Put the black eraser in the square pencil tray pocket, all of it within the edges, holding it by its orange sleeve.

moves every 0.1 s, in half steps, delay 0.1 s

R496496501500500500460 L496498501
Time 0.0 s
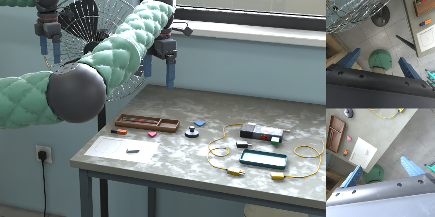C521 R498620619500600500552500414110e454584502 L405630708500600500552500414110e308592785

R491502514500504500460
R481510535500512500460
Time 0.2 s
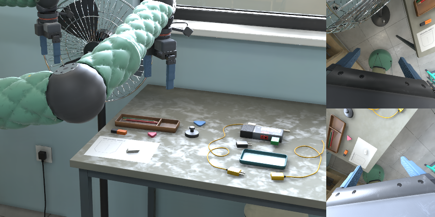C521 R497621620499600500551500414102e455584503 L405630707500600500552500414110e308592786

R468518555500522500460
R461526569500528498462e520492559
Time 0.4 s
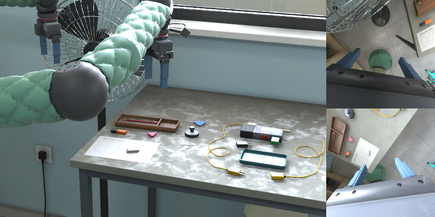C521 R495622624499600500546500411070e455584504 L405630708500600500552500414110e308592786

R455534581500532498500e523492571
R452540587500534500500e524496577
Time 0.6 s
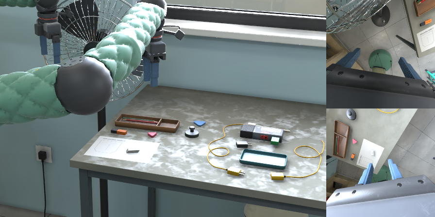C521 R490627635500600499532499405042e458582513 L405630708500600500552500414110e308592786

R450546588500534500500e523498581
R452548585502534500500e521500582
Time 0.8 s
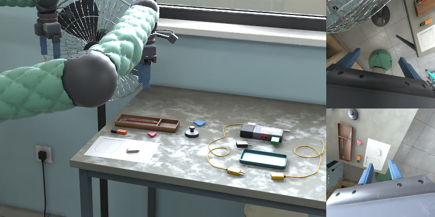C521 R486631642500600499523499403042e459582517 L405630708500600500552500414110e308592786

R456552583502534500500e520506580
R455558581502536500500e520510586 L500496498
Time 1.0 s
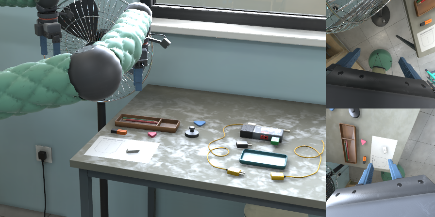C521 R480639654500600499506499400042e462581529 L405630708500600500552500414110e308592785

R458564576502536500500e519518582
R461570571502536500500e516520580 L498498498
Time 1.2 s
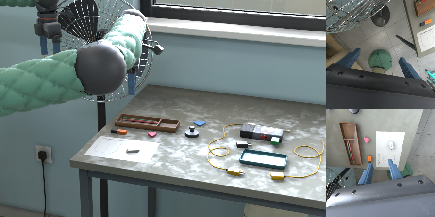C521 R475646663500600500492500400042e464582537 L405630708500600500552500414110e308592785

R464576562500534500500
R468584553500534500500
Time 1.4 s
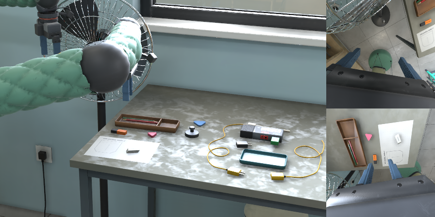C521 R472654670500600499479499402042e465584544 L405630708500600500552500414110e308592785

R476584542502528500500
R485578528502518500500e511538545
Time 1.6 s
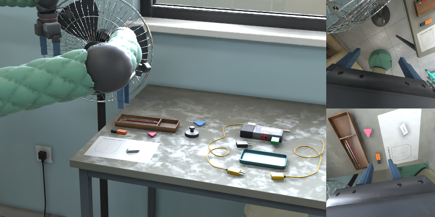C521 R469664675500600499468499405042e466588550 L405630708500600500552500414110e308592785

R493560514e508530531
R495542505e506526521
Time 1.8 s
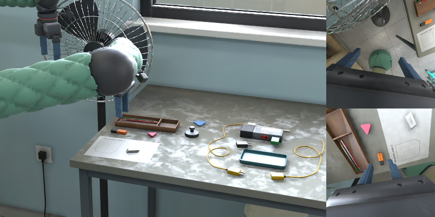C521 R468670677500600499465499406042e467589552 L405630708500600500552500414110e308592785

R496526501502500500500
R498516498
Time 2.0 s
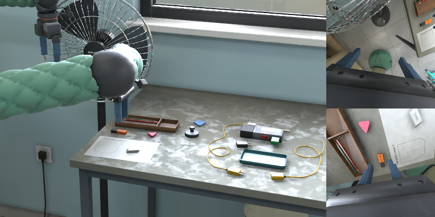C521 R468675677500600500465500406042e467592554 L405630708500600500552500414110e308592785

R500506498 L500496498
R500502498
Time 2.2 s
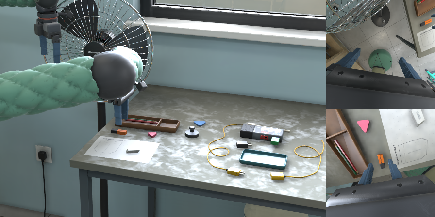C521 R468676677500600500465500406042e467592554 L405630708500600500552500414110e308592785

hold
hold
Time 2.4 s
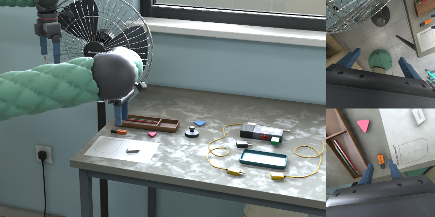C521 R468677677500600500465500406042e467592554 L405630708500600500552500414110e308592785

R498496498
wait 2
R497494496
hold
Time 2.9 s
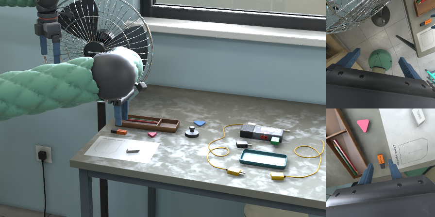C521 R468676677500600500465500406042e467592553 L405630708500600500552500414110e308592785

hold
hold
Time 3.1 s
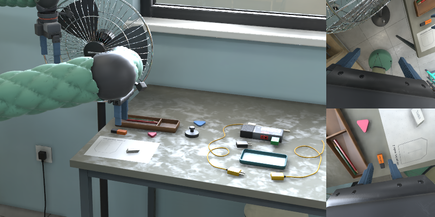C521 R467676677500600500465500406042e467592553 L405630708500600500552500414110e308592785

R498516498
R497534496
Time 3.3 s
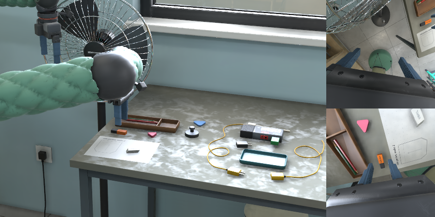C521 R467676677500600500465500406042e468593553 L405630708500600500552500414110e308592785

R499538496
R502528498
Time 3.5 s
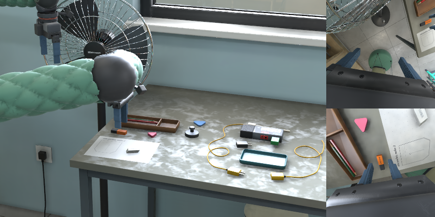C521 R467681677500600500465500406042e468595554 L405630708500600500552500414110e308592785

R500520498
R498512498
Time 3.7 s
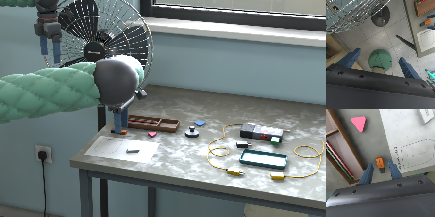C521 R468685677500600500465500406042e468597554 L405630708500600500552500414110e308592785

hold
hold
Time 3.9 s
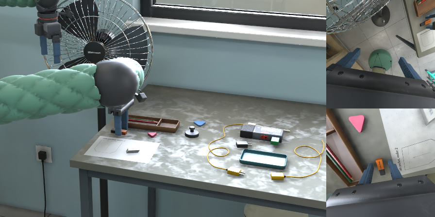C521 R467686677500600500465500406042e468597554 L405630708500600500552500414110e308592785

hold
R500498498500500500460
R500500498500500500460
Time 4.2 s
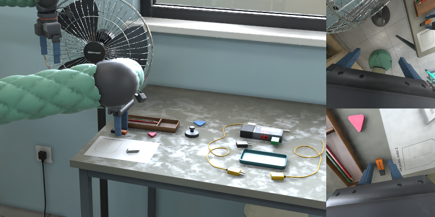C521 R467686677500600500465500406042e468597554 L405630708500600500552500414110e308592785

R498500500500500500460
R498498500500500500468
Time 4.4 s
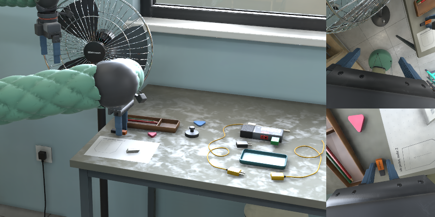C521 R467686677500600500465500406016e468597555 L405630708500600500552500414110e308592785

hold
hold
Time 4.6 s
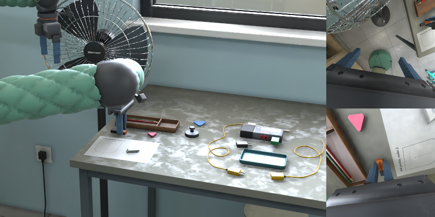C521 R467686677500600500465500406015e468597555 L405630708500600500552500414110e308592785

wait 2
R502478498
R506460499e498486509
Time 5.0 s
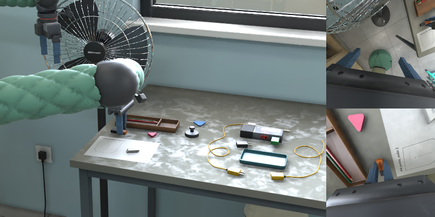C521 R468685677500600500465500406015e468597554 L405630708500600500552500414110e308592785

R519448504500498500500
R535442509500496500500
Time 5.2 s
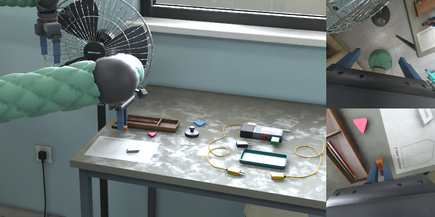C521 R470679678500600500466500406015e468594554 L405630708500600500552500414110e308592785

R558446515500496500500
R580454521500494500500
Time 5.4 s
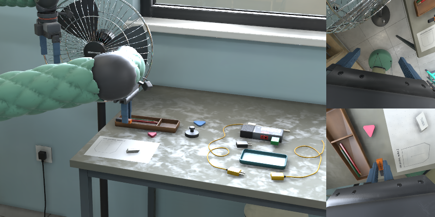C521 R476673679500600500467500406015e468592555 L405630708500600500552500414110e308592785

R588470523500494500500e500508541
R593482524500494498500e500510549
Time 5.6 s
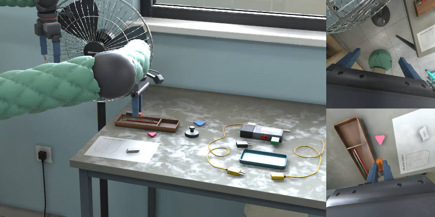C521 R483670681499600500469500405015e468593557 L405630708500600500552500414110e308592785

R591496524500494498500
R586506521502494498500
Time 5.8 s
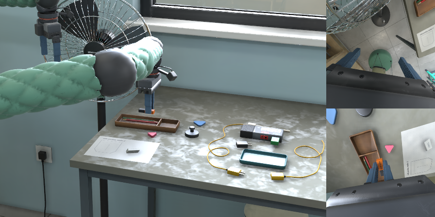C521 R493669684499600499471499404015e467593561 L405630708500600500552500414110e308592785

R573518518
R556524513
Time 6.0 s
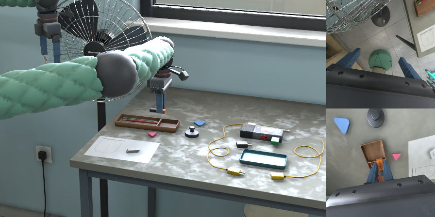C521 R503671687500600500473500404015e468595565 L405630708500600500552500414110e308592785

R534524507500498498500
R517522503
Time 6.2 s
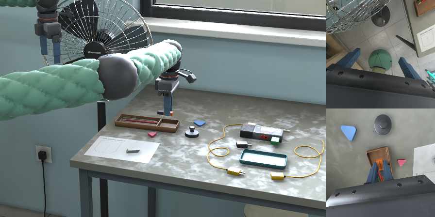C521 R509675689500600500474500403015e468599569 L405630708500600500552500414110e308592785

R506514499
R502506498
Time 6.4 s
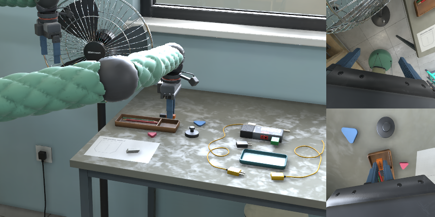C521 R509676689500600499474499403015e468600570 L405630708500600500552500414110e308592785

R500502498
R500502498
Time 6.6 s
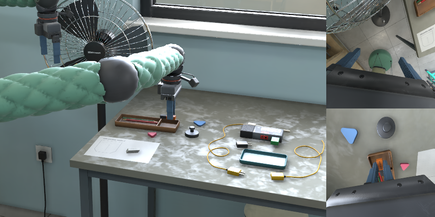C521 R510677689500600500474500403015e468600570 L405630708500600500552500414110e308592785

hold
hold
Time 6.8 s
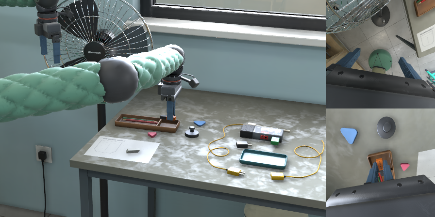C521 R510678689500600500474500403015e468601570 L405630708500600500552500414110e308592785

hold
R498510498
R498522498
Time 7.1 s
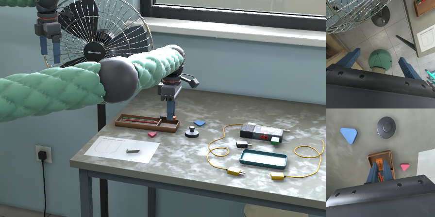C521 R510678689500600500474500403015e468601570 L405630708500600500552500414110e308592785

R500526498
R500524498
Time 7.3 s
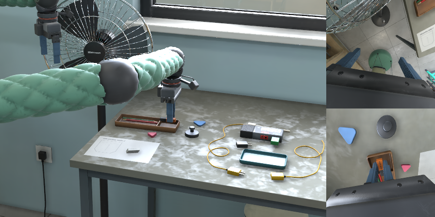C521 R510681689500600500474500403015e468603571 L405630708500600500552500414110e308592785

R499516496e500514518
R497508496
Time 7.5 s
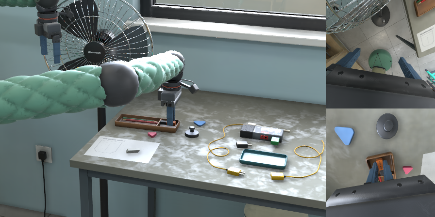C521 R510684689500600499474499403015e468603571 L405630708500600500552500414110e308592785

R498500498
hold
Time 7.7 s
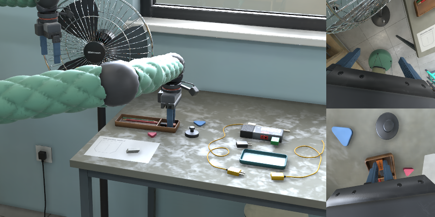C521 R510685689500600500474500403015e468603571 L405630708500600500552500414110e308592785

hold
R500498498
hold
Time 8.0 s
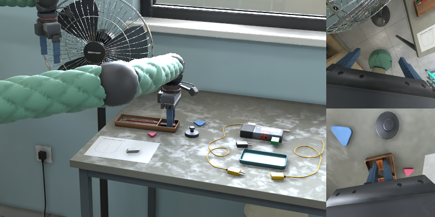C521 R510685689500600500474500403015e468603571 L405630708500600500552500414110e308592785

hold
R500498498
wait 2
R500496498500500500513
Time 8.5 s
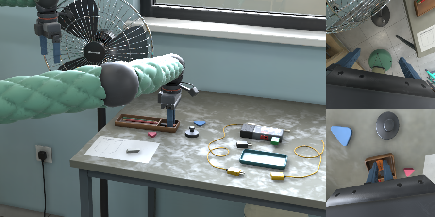C521 R510685689500600500474500403015e468603571 L405630708500600500552500414110e308592785

hold
hold
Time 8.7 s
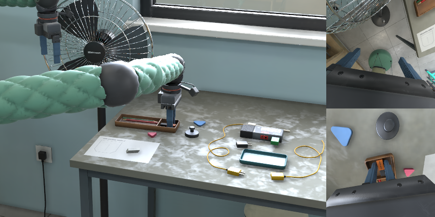C521 R510685689500600499474500403028e468603571 L405630708500600500552500414110e308592785

hold
R500494498
R497478496
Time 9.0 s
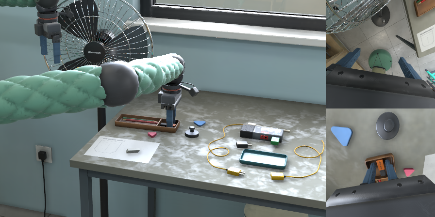C521 R510685689500600499474500403028e468603571 L405630708500600500552500414110e308592785

R497460496
R498442498
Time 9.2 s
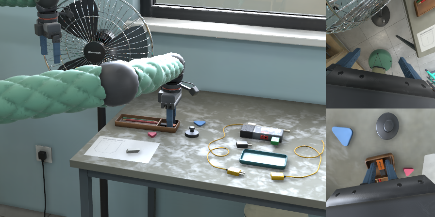C521 R510682689500600499474500403028e468601570 L405630708500600500552500414110e308592785

R498432498
R500426498
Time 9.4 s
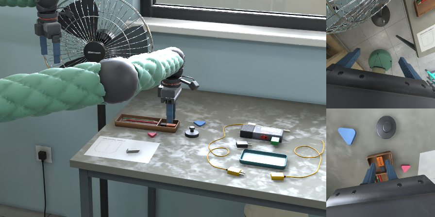C521 R510676689500600500474500403028e468598570 L405630708500600500552500414110e308592785

R499430496
R500440498
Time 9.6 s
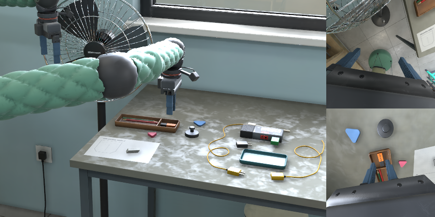C521 R510668689500600500474500403028e467595569 L405630708500600500552500414110e308592785

R500450498
R498472498
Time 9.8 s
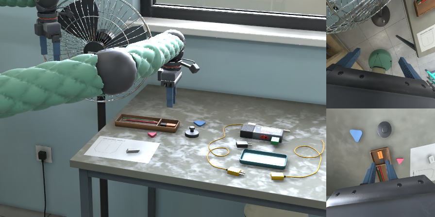C521 R510663689500600500474500403028e467594569 L405630708500600500552500414110e308592785

hold
hold
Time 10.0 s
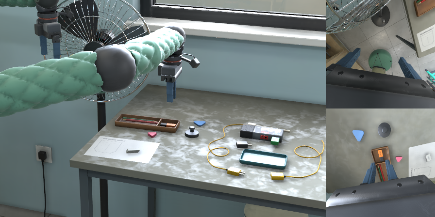C521 R510660689500600500474500403028e467593569 L405630708500600500552500414110e308592785

hold
hold
